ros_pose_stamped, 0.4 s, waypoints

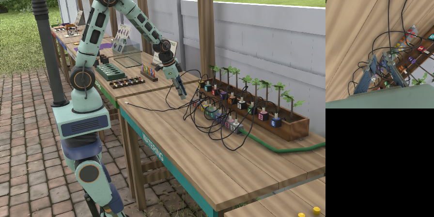R 517 28 1025, 35 3 -94, 57 79 23, 24. Base. Camera -160 -1485 1595, 32 87 -36, 92 -38 -9
pose: {position: {x: 0.5165, y: 0.0277, z: 1.0254}, orientation: {x: 0.319, y: 0.931, z: 0.070, w: 0.161}}
gripper: {position: 0.0242}
base: {forward: 0.0000, left: 0.0000, turn_left: 0.000}

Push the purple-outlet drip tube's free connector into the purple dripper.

pose: {position: {x: 0.4543, y: 0.1604, z: 1.0247}, orientation: {x: 0.442, y: 0.887, z: 0.132, w: 0.025}}
